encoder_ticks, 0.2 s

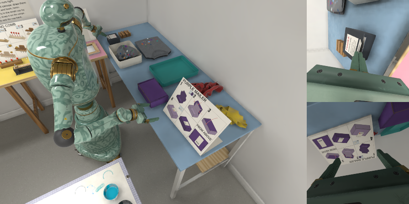R joints -10 70 -15 120 1 -21 74, 471 -345 195, 88 27 -38, -28 96 3, 110. L joints 18 89 -102 48 -99 -57 -18, 202 803 103, 70 20 -68, -66 -19 -73, 0. Torso joints 398. Base. Camera 345 -1002 1058, 13 64 -76, 98 -20 0
1933,2849,1879,3409,2064,1813,2885,110,2257,3060,884,2597,920,1403,1838,0,398,0,0,2048

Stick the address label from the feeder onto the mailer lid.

1924,2850,1887,3409,2060,1817,2888,110,2257,3111,886,2668,925,1411,1808,0,398,0,0,2048
